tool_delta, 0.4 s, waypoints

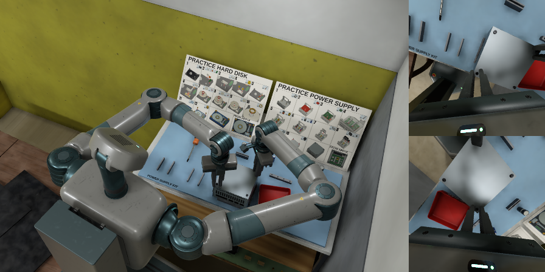R 270 1387 934, 0 100 0, -21 0 98, 15. L 102 1387 874, 0 100 0, 99 0 13, 15. Base. Camera 1496, 3 78 63, 100 -4 0

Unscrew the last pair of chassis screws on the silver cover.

R499500500500500623500 L500500500500500623500 B500500500
